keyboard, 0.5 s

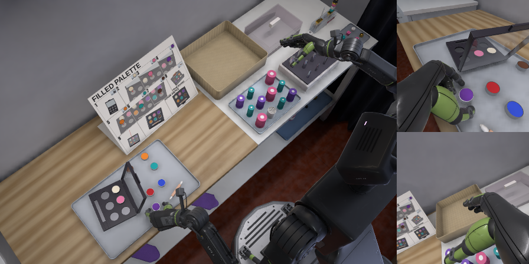R 350 1084 899, -83 52 -20, -19 7 98, 96, tips 15 -12 123, 21 106 124, 4 106 125, -13 107 122, -28 104 102. L -140 1356 382, -25 78 57, 91 0 41, 28, tips 15 -17 124, 15 -76 125, 7 -44 75, -10 -40 66, -21 -39 59. Base. Camera 1378, 1 89 46, 100 -1 0

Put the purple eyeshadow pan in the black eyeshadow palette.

L> a1 f4 x9 thumb 0 -9 0 index 0 9 0
